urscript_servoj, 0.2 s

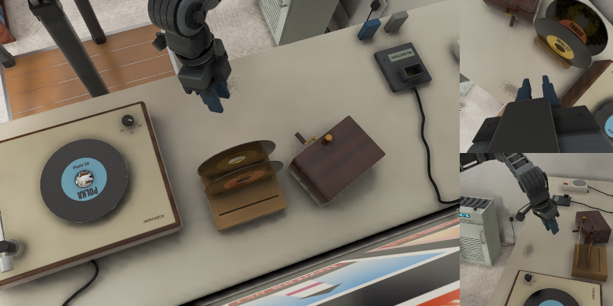R joints 40 104 92 105 98 84 74, 366 -588 169, 21 -29 -93, -65 -76 10, 26. Torso joints 229. Camera 250 -905 855, 14 28 -95, 95 -32 4
servoj([0.6899, 1.8125, 1.6068, 1.8322, 1.7177, 1.4748, 1.2879])
rq_move(184)
set_torso([0.229])

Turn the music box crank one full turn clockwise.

servoj([0.5938, 1.8085, 1.6273, 1.8510, 1.7938, 1.3925, 1.4858])
